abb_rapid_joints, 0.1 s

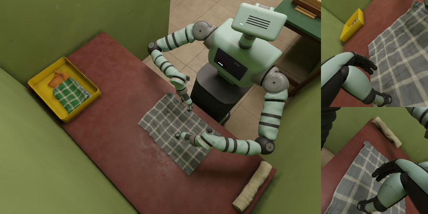R joints 49 48 -53 128 86 -76 20, 346 -47 114, 0 -1 -100, 16 99 -1, 56, tips 13 5 104, 18 73 105, 3 74 105. L joints 57 45 -47 95 99 -73 0, 513 93 116, 0 0 -100, -34 94 0, 56, tips 13 -5 104, 18 -74 105, 3 -73 105. Torso joints 249. Base. Camera 806 182 1178, -29 -28 -91, -72 69 1
T_ROB_R: MoveAbsJ [49.0,48.2,-52.8,128.2,86.2,-76.4,20.0], vmax, fine, tool0;
T_ROB_R: g_MoveTo 55.6;
T_ROB_R: Set_thumb [12.7,5.4,104.1];
T_ROB_R: Set_index [17.6,73.3,105.4];
T_ROB_R: Set_middle [3.2,73.8,104.9];
T_ROB_L: MoveAbsJ [56.7,45.4,-47.3,95.1,99.0,-73.2,-0.2], vmax, fine, tool0;
T_ROB_L: g_MoveTo 55.9;
T_ROB_L: Set_thumb [12.6,-4.9,104.5];
T_ROB_L: Set_index [18.1,-73.6,105.1];
T_ROB_L: Set_middle [3.5,-73.3,105.3];
Set_torso [248.8];
Set_base [0.0,0.0,0.0];

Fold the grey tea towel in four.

T_ROB_R: MoveAbsJ [51.8,43.5,-54.1,124.3,89.7,-78.1,15.3], vmax, fine, tool0;
T_ROB_R: g_MoveTo 55.8;
T_ROB_R: Set_thumb [12.8,5.3,104.1];
T_ROB_R: Set_index [17.6,73.5,105.4];
T_ROB_R: Set_middle [3.2,74.0,105.0];
T_ROB_L: MoveAbsJ [61.8,38.0,-47.7,82.1,105.0,-76.2,-11.7], vmax, fine, tool0;
T_ROB_L: Set_thumb [12.7,-5.0,104.5];
T_ROB_L: Set_index [18.1,-73.8,105.1];
T_ROB_L: Set_middle [3.6,-73.3,105.3];
Set_torso [249.7];
